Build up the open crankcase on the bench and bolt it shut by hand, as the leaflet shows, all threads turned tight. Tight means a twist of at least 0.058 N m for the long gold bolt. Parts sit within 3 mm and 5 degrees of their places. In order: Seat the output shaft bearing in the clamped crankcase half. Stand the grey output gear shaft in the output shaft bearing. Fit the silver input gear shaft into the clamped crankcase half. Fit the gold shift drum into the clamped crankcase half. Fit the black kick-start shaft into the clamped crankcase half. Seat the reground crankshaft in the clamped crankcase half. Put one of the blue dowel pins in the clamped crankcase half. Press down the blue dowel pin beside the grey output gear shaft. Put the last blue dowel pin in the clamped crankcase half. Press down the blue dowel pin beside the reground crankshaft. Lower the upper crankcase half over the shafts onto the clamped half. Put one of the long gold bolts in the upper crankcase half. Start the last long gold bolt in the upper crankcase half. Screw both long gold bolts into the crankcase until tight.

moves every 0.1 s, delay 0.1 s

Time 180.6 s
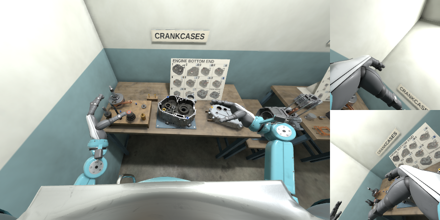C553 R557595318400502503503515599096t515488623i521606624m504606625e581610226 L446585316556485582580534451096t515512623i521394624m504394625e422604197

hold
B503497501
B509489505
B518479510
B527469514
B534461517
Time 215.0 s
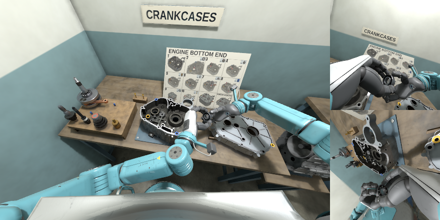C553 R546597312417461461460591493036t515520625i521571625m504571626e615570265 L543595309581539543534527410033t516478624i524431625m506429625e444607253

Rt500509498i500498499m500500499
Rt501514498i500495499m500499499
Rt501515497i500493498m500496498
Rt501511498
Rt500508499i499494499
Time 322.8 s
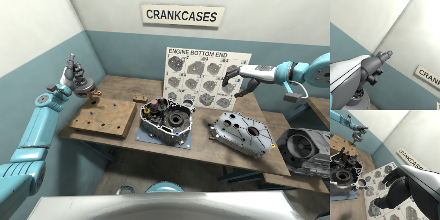C553 R567575329481596522438471573048t515515625i521578625m504578626e634542243 L405578370580504560555532423000t574414585i523446568m506461557e396592253

Li500499493
hold
hold
L501485499497500507500
L502476500i500499493
L505465500496500510500e469473497
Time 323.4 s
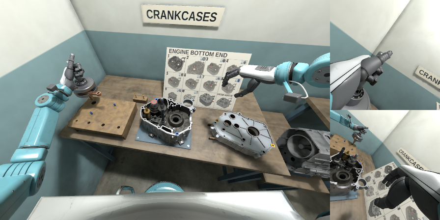C553 R567575329481596522438471573048t515515625i521578625m504578626e634542243 L405577370580504560556532423000t574414585i523447568m506461556e396592253

L510459499494501512500e462464496
L517454498495500510500e456453496
L524454498496499509500e453440497
L529463497e457433500
L527473495e464432503
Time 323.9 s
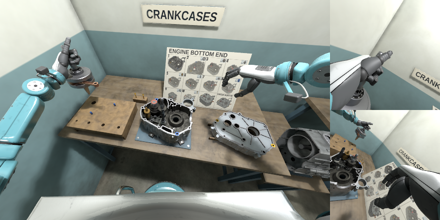C553 R567575329481596522438471573048t515515625i521578625m504578626e634542243 L412561370579512560554532422000t574414585i523447567m506461556e383579252

L522478495499499506500e477442506
L532472495500497505500e492475508
L553465490502497505500e486441517
L570464486503496504500e490439524
L575461485506494503500e496444529
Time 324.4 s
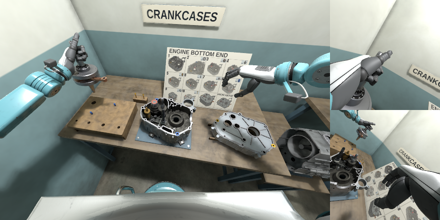C553 R567575329481596522438471573048t515515625i521578625m504578626e634542243 L422560370578518560554529421000t574414584i523447567m506461556e377566254

L574464483507495503500e504456532
L561475487502496505500e512476531
L547488495497495507500i500499493e518489530
L546486495498497507500e521490531
L550484493498498507500e525491532
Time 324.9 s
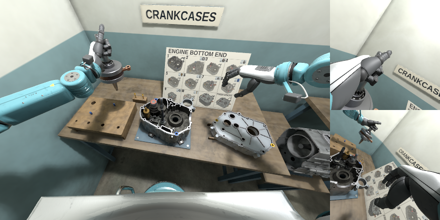C553 R567575329481596522438471573048t515515625i521578625m504578626e633542243 L454551366573511567561533428000t574413583i523448567m506462556e381557268

L553484491498498507500e528496531
L551484489e531497529
L548485488496499507500e532495527
L546484486e532492526
L546483483496500507500e533490524
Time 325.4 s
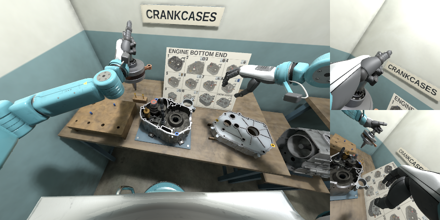C553 R567575329481596522438471573048t515515625i521578625m504578626e633542243 L480547362571512570563534430000t574413583i523448567m506462556e397561282

L547484481496501507500e533489522
L546483479e534488521
L544484477496502506500e534488519
L543484477496503505500e534488516
L542484476496503506500e535491513
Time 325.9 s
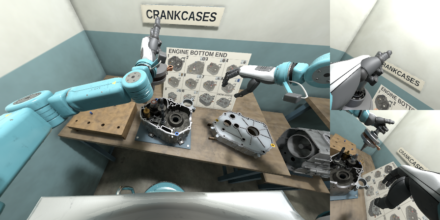C553 R567575329481596522438471573048t515515625i521578625m504578626e633542243 L504543352572514568561534429000t574413583i523448567m506462556e415561292

L542484475496503506500e539499509
L541488476496503506500e538501506
L538495477496503505500e535497505
L530505481e526499502
L520517487497501505500e515504499
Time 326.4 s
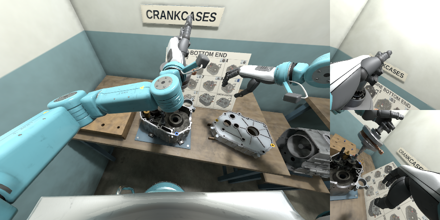C553 R567575329481596522439471573048t515515625i521578625m504578626e633542243 L526540341576515564557533425000t574413583i523448567m506462556e435564295

L509526493e505508497
L502530497497500505500e497510496
L499529498e495510496
L498528498497500505500e494509496
L497526498497500504500e494508496
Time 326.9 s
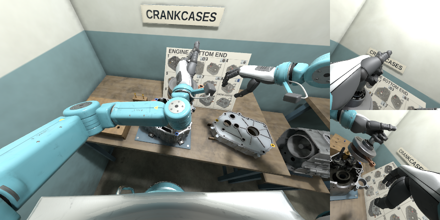C553 R567575329481596522439471573048t515515625i521578625m504578626e633542243 L532556337577514563556533424000t574413583i523448567m506462556e439572291

L495523498498500504500e494506496
L495520498498500504500e495506496
L495520498498500503500e496506496
L495516497i501498493e497503498
L496509498497499504500e499500500
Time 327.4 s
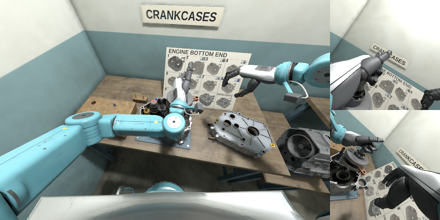C553 R567575329481596522439471573048t515515625i521578625m504578626e633542243 L530571337577511562557531424000t574413583i523448567m506462555e436579287

L497501498e500497502
L499498498i500498493e500496503
Le501495503
Le500494504
Le500493504
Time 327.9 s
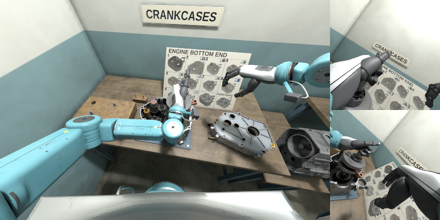C553 R567575329481596522439471573048t515515625i521578625m504578626e633542243 L529576336577510563558531424000t574413583i523448567m506462555e436581285

Le500493504
Le500494504
Le500494504
Le500494504
Le500494505
hold
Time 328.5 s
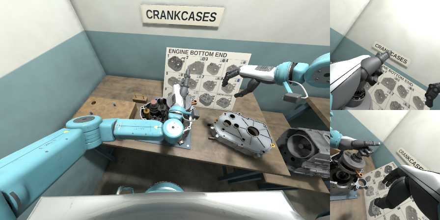C553 R567575329481596522439471573048t515515625i521578625m504578626e633542243 L529576336577510563558531424000t574413583i523448567m506462555e436581285

hold
hold
L499494499497502505500
L499496498497505505500e493505496
L499498496497507505500e489509492
L499500495497509504500e486507493
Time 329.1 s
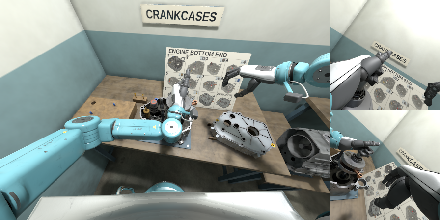C553 R567575329481596522439471573048t515515625i521578625m504578626e633542243 L530576336579510560555530422000t574413583i523448567m506461555e434583284

L499500496498509504500e486502496
L498502497498508504500e488501497
L498506498498505504500e492505494
L497509498498503503500e496509490
L497511498e499511489
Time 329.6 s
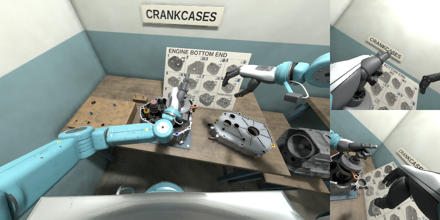C553 R567575329481596522439471573048t515515625i521578625m504578626e633542243 L530580334587509548544530415000t574413583i523448567m506461555e429589278

L497509499499500504500e501510489
L498507500e502507492
L498503500499499504500e502504496
L498499500e501502498
L498497500e500500500
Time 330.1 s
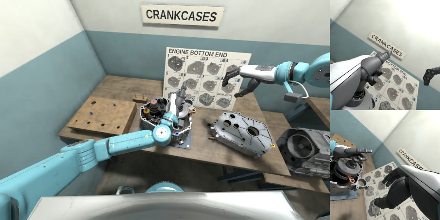C553 R567575329481596522439471573048t515515625i521578625m504578626e633542243 L529589333588506547543529415000t574413584i523448567m506461555e429596270

Le500497503
Le499496505
Le499496506
Le499495506
Le499495507
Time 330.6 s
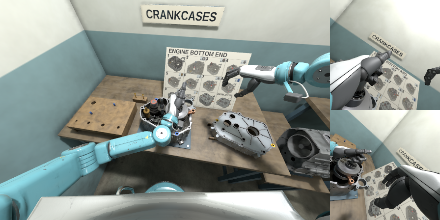C553 R567575329481596522439471573048t515515625i521578625m504578626e633542243 L529589333588505547544529415000t574413584i523448567m506461555e430598268

L500494499499500506500e499495507
Le499495507
Le499495507
Le498495506
Le498495506
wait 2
L499496499498502505500
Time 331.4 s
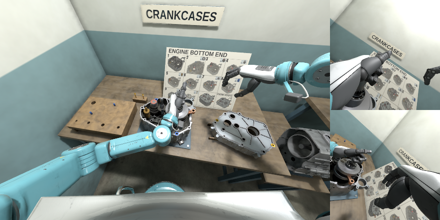C553 R567575329481596522439471573048t515515625i521578625m504578626e633542243 L529589333588505547544529415000t574413584i523448567m506461555e430598268

L499497498498504505500
L499497497498505505500
L500497497499505505500
L500498497e499504494
L500499498499502505500e502507491
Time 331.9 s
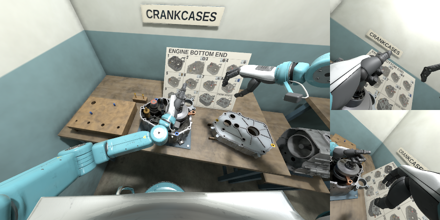C553 R567575329481596522439471573048t515515625i521578625m504578626e633542243 L529590332591505541538529412000t574413584i523449567m506462555e428597268

L499500499e501502498
L499499500e499496505
L499502501e499496505
L499505500e500498503
L499507499e501502498
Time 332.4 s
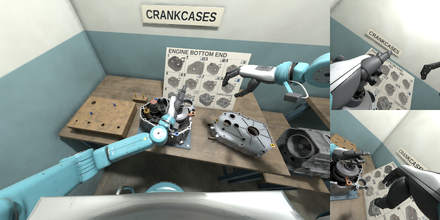C553 R567575329481596522439471573048t515515625i521578625m504578626e633542243 L530592332592504539536529411000t574413583i523449566m506462554e429601264

L498509499e502505494
L498510499e502505494
Le501503496
Le500502498
Le500501498
